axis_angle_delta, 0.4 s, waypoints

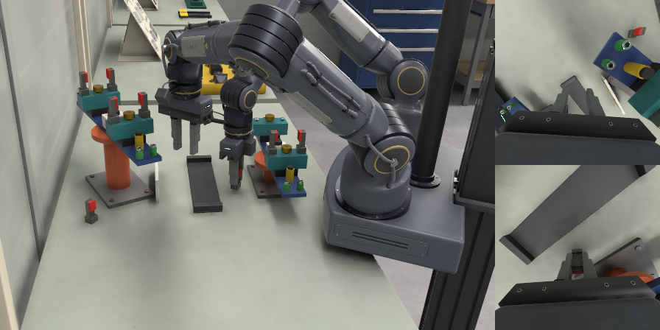R 412 49 888, 0 -1 -100, -3 -100 1, 17. L 474 210 1032, 0 0 -100, 99 -15 0, 33. Base. Camera -13 1175 1536, 30 -84 -45, -93 -35 4

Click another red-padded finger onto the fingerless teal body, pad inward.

right position: -0.4 -1.1 7.7; rotation: 0.01 -0.01 -1.00 33.9; gripper: 0.0
left position: 0.0 0.0 0.0
base: 0.0 0.0 0.0
